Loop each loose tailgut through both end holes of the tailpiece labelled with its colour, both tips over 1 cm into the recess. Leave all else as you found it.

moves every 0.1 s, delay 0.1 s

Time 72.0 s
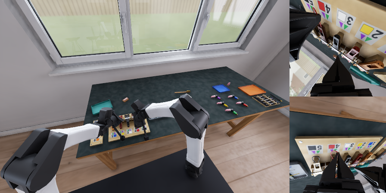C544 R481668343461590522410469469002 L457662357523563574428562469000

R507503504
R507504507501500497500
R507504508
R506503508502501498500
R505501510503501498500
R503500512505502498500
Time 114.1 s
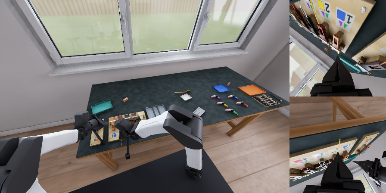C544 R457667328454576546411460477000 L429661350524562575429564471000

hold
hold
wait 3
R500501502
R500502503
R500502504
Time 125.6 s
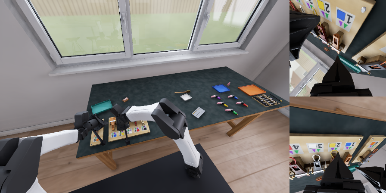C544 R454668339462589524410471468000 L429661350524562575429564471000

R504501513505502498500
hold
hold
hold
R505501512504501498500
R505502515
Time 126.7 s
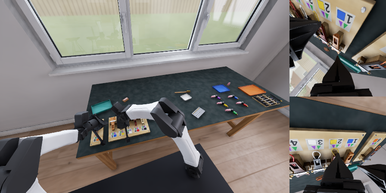C544 R454668343462589524410470468000 L429661350524562575429564471000

hold
R497499512506502499500
R491499510506502501512
R492499509506501500500
R495499507505501500500
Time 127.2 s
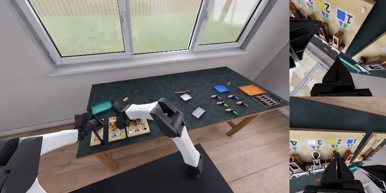C544 R452668342461589524410470468011 L429661350524562575429564471000

R500500503503501499500
R502500498501500499500
R503500496
R502499494
R500501495
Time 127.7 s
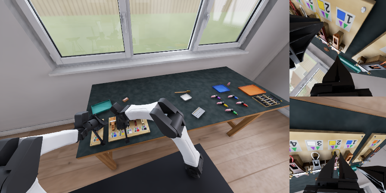C544 R453668340462590524410471467012 L429661350524562575429564471000

R500503496
hold
hold
hold
R500501500500501499497
hold
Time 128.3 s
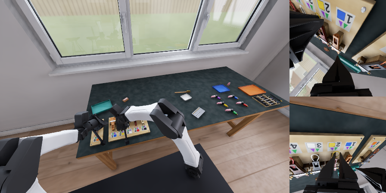C544 R453669339463590524410472467012 L429661350524562575429564471000

R500500501500500500497
hold
R501501501501500500500
R507502503501501499500
R513502506501501498500
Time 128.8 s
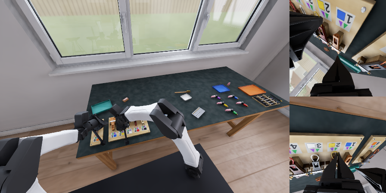C544 R453669339463590524410472467002 L429661350524562575429564471000

R511501510502501498500
R506501516504501499500
R503501519505502499500
R502501520
R502500521507502499500
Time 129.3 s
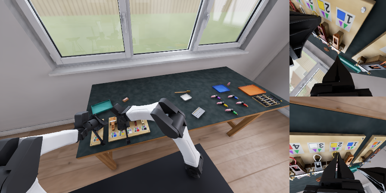C544 R454669341463590524410471468002 L429661350524562575429564471000

R504500521
R504500519
hold
hold
R497498514508503499500 L498500499
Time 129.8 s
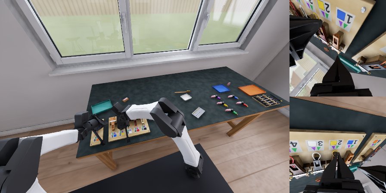C544 R454669342462589523410470468002 L429661350524562575429564471000

R490496510507502501510 L495500498
R491497508506502500500 L491500497
R495498506505501500500 L486500496
R500499502503501499500 L482500494
R502498498501500499500 L481500494
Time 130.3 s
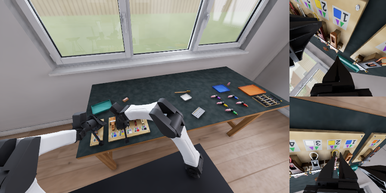C544 R452669341462589524410471467012 L426661350524562575428563471000

R509490501501498499500 L481500494
R518481507503495499500 L483501495
R529479512507488499500 L487501496
R541482519510482498500 L491500497
R552488523513475498500 L495499498
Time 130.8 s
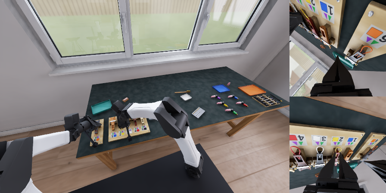C544 R457663342461589525412473460012 L418661348524562575428563471000

R558493526515470498500
R565498529517466498500
R568502532518464497500
R570505533519463497500
R569508532519462498500
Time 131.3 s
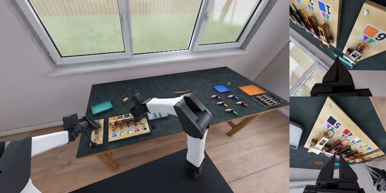C544 R485661355453585525441491420012 L417661347524562575429563471000

R567510530518463498500
R564512528517464498500
R557512525516466498500
R548513521515469498500
R535514515513473499500
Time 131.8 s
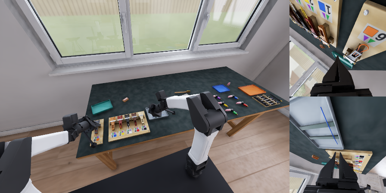C544 R516665368444581519496520402012 L417661347524562575429563471000

R524512511510478499500
R513508506506486500500
R506504502503494500500
R501501500
hold
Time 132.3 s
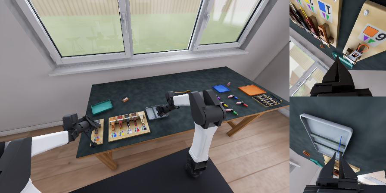C544 R527670373440579513525533409012 L417661347524562575429563471000

R499501500
R496504499
R492508498500500499500
R492510499
R494509500
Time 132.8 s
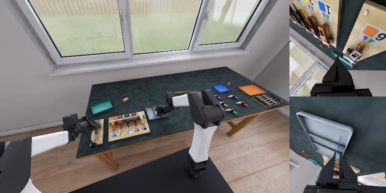C544 R525672372441580513525533409012 L417661347524562575429563471000

R496507501
R498505501
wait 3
R500501500500500500497
hold
hold
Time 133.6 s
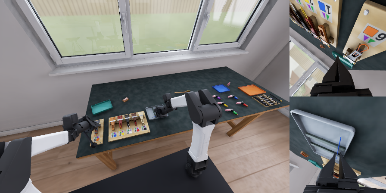C544 R524674373441580513525533409012 L417661347524562575429563471000

hold
hold
R500501500500500500497
hold
hold
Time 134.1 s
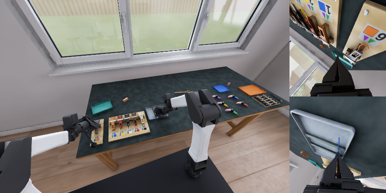C544 R524674373441580513525533409001 L417661347524562575429563471000

R497496498500501500500
R492488494499503501500
R483481489497508502500
R473479482493515504500
R463482474490522506500
R454486469487528507500
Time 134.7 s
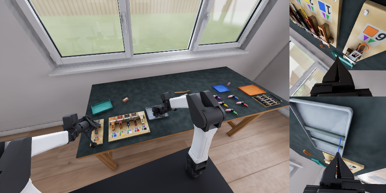C544 R518669369440579515516530406001 L417661347524562575429563471000

R445490464485532508500
R438493461484535509500
R433495457482537510500
R431496457482539510500
R430497457481540510500
